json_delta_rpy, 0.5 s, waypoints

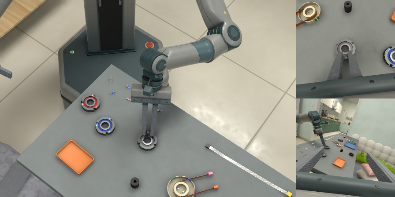R 602 -416 215, 55 83 -7, 83 -53 19, 128. L 710 53 30, 49 -10 -87, -20 -98 0, 16. Camera 1479 -125 1483, -52 11 -84, 14 99 5

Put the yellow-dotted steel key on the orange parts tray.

{"right": {"position": {"x": 0.1, "y": 0.1, "z": 0.0}}, "left": {"position": {"x": -0.2, "y": 0.1, "z": 0.2}, "rotation": {"roll": -0.2, "pitch": -0.1, "yaw": -0.5}, "grip": 0.00}}
